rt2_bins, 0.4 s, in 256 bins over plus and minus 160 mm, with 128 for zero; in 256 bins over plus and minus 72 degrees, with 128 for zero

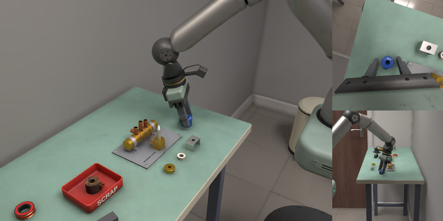R 446 312 26, -28 -12 -95, -40 92 0, 51. Camera 37 1046 560, 47 -71 -52, -83 -55 0

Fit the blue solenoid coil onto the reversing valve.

0 127 128 125 128 128 128 190
